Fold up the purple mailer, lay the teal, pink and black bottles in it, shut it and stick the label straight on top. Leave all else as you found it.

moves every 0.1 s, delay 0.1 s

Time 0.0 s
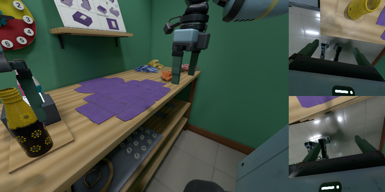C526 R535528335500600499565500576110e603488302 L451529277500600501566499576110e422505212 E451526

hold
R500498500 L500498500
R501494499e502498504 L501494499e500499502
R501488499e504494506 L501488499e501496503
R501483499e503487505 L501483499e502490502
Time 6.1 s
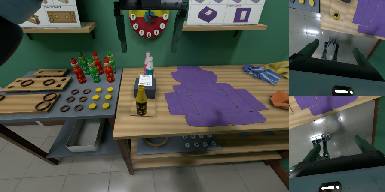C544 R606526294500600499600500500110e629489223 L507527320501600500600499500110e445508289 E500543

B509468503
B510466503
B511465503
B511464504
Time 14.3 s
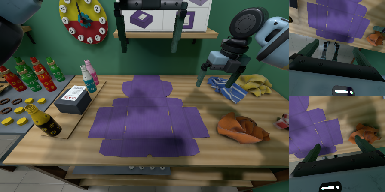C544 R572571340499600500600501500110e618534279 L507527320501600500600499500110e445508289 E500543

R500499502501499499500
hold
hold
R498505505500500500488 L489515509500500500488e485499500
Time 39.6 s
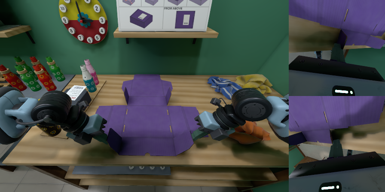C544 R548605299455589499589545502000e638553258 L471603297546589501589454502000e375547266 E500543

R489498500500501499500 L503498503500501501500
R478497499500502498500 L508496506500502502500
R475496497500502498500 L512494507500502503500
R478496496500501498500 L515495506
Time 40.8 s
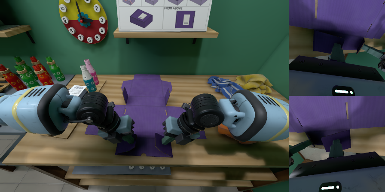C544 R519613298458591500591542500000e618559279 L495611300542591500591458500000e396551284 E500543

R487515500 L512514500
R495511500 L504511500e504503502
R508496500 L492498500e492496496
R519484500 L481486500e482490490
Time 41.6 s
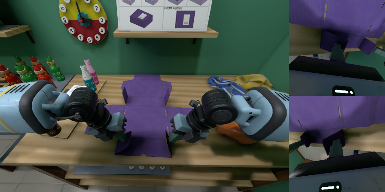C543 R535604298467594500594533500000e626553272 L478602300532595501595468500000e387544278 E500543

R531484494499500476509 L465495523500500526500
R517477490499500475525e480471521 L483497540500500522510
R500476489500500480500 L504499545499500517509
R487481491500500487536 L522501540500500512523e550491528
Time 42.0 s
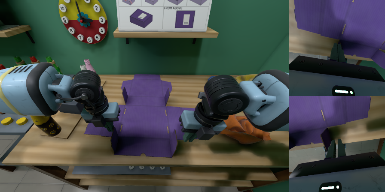C544 R541596295495600500600505500022e620542279 L472601313506600500600494500010e398538285 E500543

R481490494 L539502530e552495525
R481498498 L548502522501500502523e552501521
R489501499 L551504517e551504517
R496500500500500500500 L549505515501500500526
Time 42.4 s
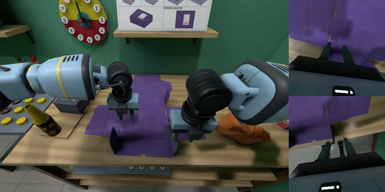C544 R534593293500600500600500500044e611540285 L493602325500600500600500500046e420537295 E500543

L535512510
L519517505500500500532
L507521502
L502520501
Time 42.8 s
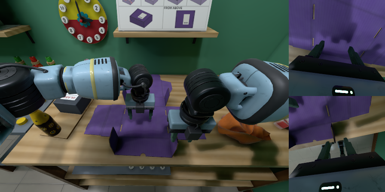C544 R534593293500600500600500500044e611540285 L501610327500600500600500500085e431542297 E500543

L500513500
hold
hold
R493500497500502500500 L494509499500502500500
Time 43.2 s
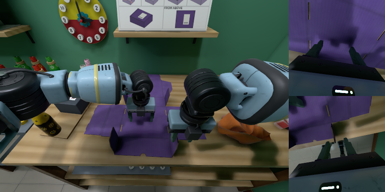C544 R534593293500600500600500499044e611540285 L500612327500600500600500500085e431543297 E500543

R487503495500504500500 L489517498500504500500
R489514496 L491520498
R496526498500501500492 L497516499
R501530500500500500500 L499514500
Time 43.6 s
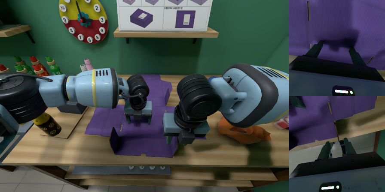C543 R530601292500600500600500496036e608543288 L498617327501600501600499497085e428546297 E500543

R501528502500500500494
R500517502
hold
hold
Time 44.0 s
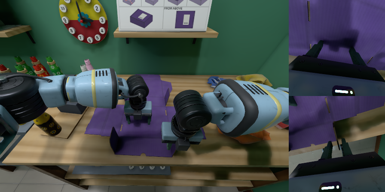C543 R531606292500600500600500496030e608548287 L498617327501600500600499497085e428546297 E500543

R500500502500500500492
hold
R500500502500500500492
hold
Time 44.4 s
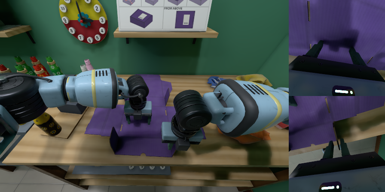C543 R530606292500600500600500496014e608547287 L498617327501600500600499497085e428546297 E500543

R500501501499500500494
hold
R500501501500500500497
hold
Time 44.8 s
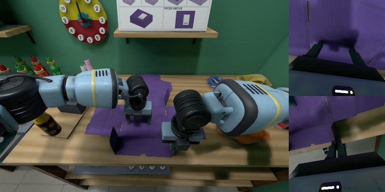C543 R530606292500600500600500496003e608548287 L498617327501600500600499497085e428546297 E500543

R501500502
R501497507 L499514500500500501500
R501493513500500500497e500492500
R501490523
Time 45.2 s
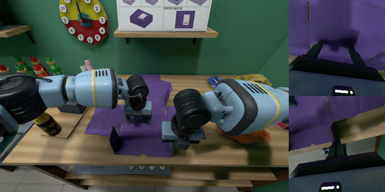C543 R530606293500600498600500497003e608547288 L498617327501600501600499497085e428546297 E500543

R502490532
R502494539
R502500544
R502509547
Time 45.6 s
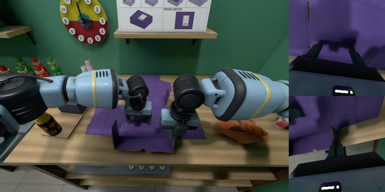C543 R531602307500600495600500497003e606546289 L498617328501600501600499497085e428547298 E500543

R502517546
R502524541e492507504
R502529535
R502530528
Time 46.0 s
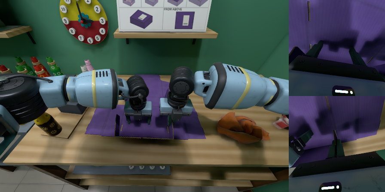C543 R531607319500600497600500497003e602547291 L498617327501600501600499497085e428547298 E500543

R502528521
R501521513
hold
hold
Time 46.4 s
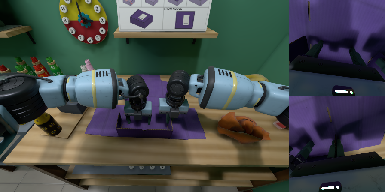C543 R531612324500600497600500497003e601550291 L498617327501600501600499497085e428547297 E500543

hold
R502511512514500499505
R503513519526501498500
R503510519533501498500
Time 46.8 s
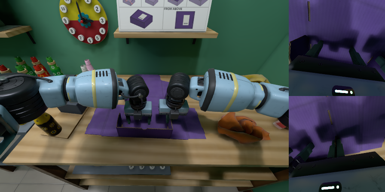C543 R532614327500599515600500497003e603550290 L498617327501600501600499497085e428547297 E500543

R503508514534501497500e510503495
R502506510533500497500e505505497
R502506507530500498521e502510498
R501506507523500498500
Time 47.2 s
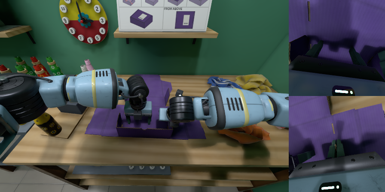C543 R532613331501580560600501496024e606552288 L498617327501600501600499497085e428546297 E500543

R501508507514500498523 L499510500499501501495
R501512509508500498500 L500493501
R502513510 L501473504
R502515505 L499453512500500500495
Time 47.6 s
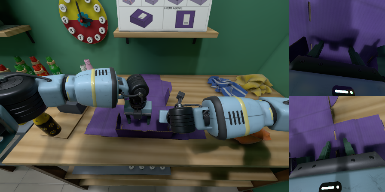C544 R532614334502577564600500496040e606553288 L498612327500600500600500496080e428544296 E500543

R502513503 L494450518
L483464531500500500495
L474479543e499488499
L469487548500500501495
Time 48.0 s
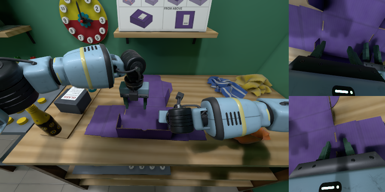C543 R532614335502576565600500496040e605554288 L490595342501600500600499496065e427537297 E500543

R502513502 L471488548
L478492545500500500495
L485496542
L490499537500500501495
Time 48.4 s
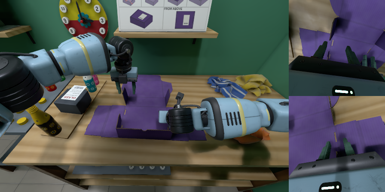C543 R532614335502576565600500496040e605553288 L481592359501600500600499496060e434537298 E500543

L496500527
L500502519501500500495
L501503516
L501503515500500500495
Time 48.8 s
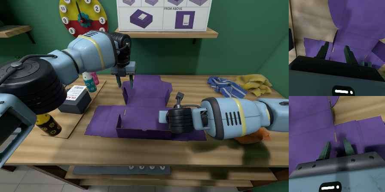C543 R532614335502576565600500496040e605553288 L480592368501600500600499496045e448539298 E500543

L502502510
hold
hold
hold
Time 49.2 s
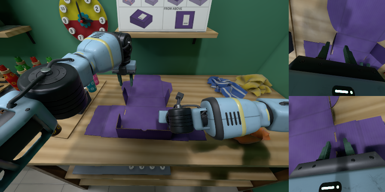C543 R532614335502576565600500496040e605553288 L480592370501600500600499496045e457540296 E500543

hold
hold
L498515498
L497528495500501500492
L497533496
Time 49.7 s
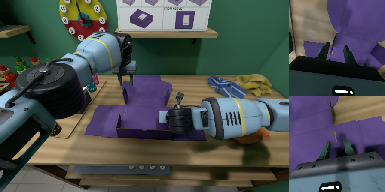C543 R532614335502576565600500496040e605554288 L479596369500600500600500496045e449542298 E500543

L500528500500500500492
L501518501
L501507501500500500492
hold
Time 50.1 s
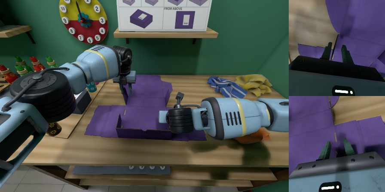C543 R532614335502576565600500496040e605553288 L479605368500600500600500496024e448546298 E500543

L500501502500500500492
hold
L500501501499500500493
hold
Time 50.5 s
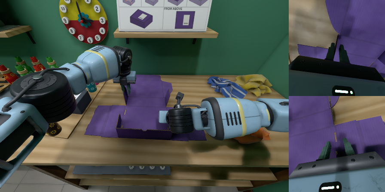C543 R532614335502576565600500496040e605553288 L479605368500600501600500496009e448546298 E500543

L501501501500500500497
hold
L501501501500500500497
L501498497
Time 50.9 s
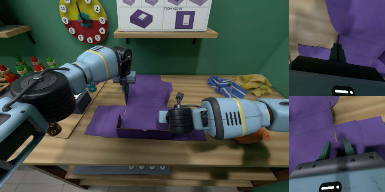C543 R532614335502576565600500496040e606553288 L479605368500600500600500496003e448546298 E500543

L500496491
L500494481
L502494472
L505497464
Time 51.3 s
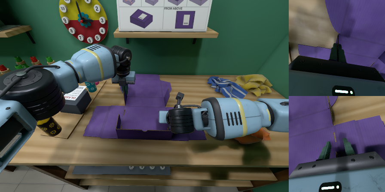C543 R532614334502576565600500497040e606553288 L477602363497600505600503498003e434542298 E500543

L507502459
L507509459
L507519460496504497500
L506529464503504497500e472506493
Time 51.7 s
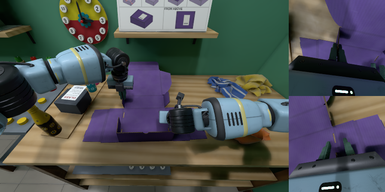C543 R532614335501576565600500497040e606554288 L477601351498600506600502499004e421540296 E500543

L505536470511504497500
L504540477512504497500
L504540484509504497500
L504532492504503498500
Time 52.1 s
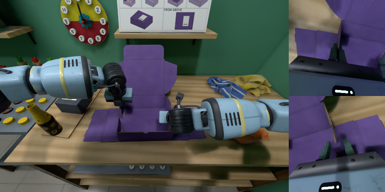C543 R532615336502576565600500497040e606554289 L477609341499596529600501499004e410540293 E500543

hold
hold
hold
L502518500
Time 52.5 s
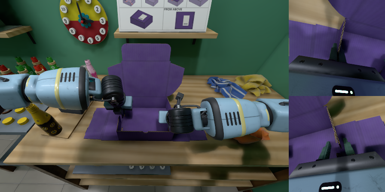C543 R532615335502576565600500496040e605554289 L478611339501595531600500498003e409542292 E500543

R502513503503500499492 L502522500
L502524501
R502514503502501500492 L501522501
L500519501
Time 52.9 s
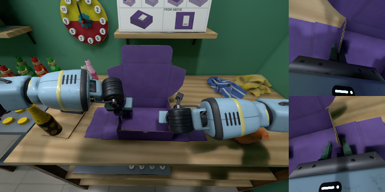C543 R532615335502576565600500496027e605554289 L478614339502595532600499497003e409543292 E500543

R502513503503500499492
hold
R502513503503500499492
hold
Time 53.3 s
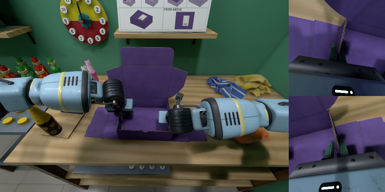C543 R532615335502576565600500496012e605554289 L478615339502595531600499497003e409544293 E500543

R502513503503500500496
hold
R502513503503500499497 L499514502496501501500
hold
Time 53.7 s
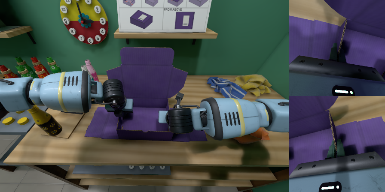C543 R532615335503576565600500496003e605554289 L478615339502595531600499497003e409544293 E500543

L499514502496501501518
L499512502
L500506503
L501488501
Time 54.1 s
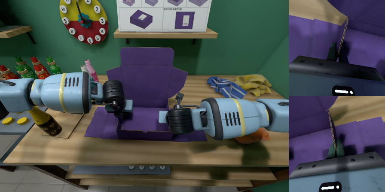C543 R532615335503576565600500496003e605554289 L478616339501596529600500496020e410544292 E500543

L500472499
L494459495496500500497
L486457491492499500492
L472464485485498500494
